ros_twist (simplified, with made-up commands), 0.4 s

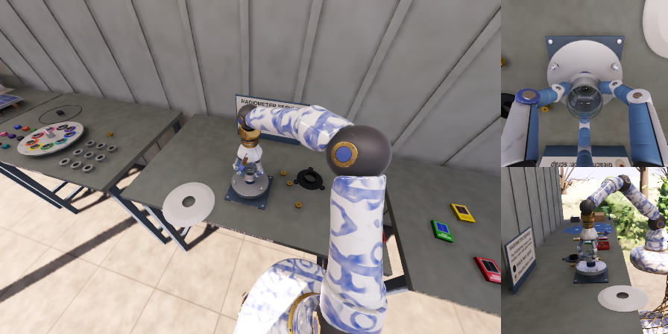R 467 309 121, -1 -1 -100, 50 87 -1, 48, tips 0 -32 146, 28 16 146, -28 16 146. Base. Head 17 48. Camera 16 174 671, 64 19 -74, 29 -96 0

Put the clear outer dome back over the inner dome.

twist: {linear: {x: 0.001, y: -0.001, z: -0.021}, angular: {x: 0.00, y: 0.00, z: 0.00}}
gripper: {position: 0.034}
thumb: {thumb_x: 0.000, thumb_y: 0.000, thumb_z: 0.000}
index: {index_x: 0.000, index_y: 0.000, index_z: 0.000}
middle: {middle_x: 0.000, middle_y: 0.000, middle_z: 0.000}
cmd_vel: {linear: {x: 0.000, y: 0.000}, angular: {z: 0.000}}
head: {pan: 0.00, tilt: 0.00}
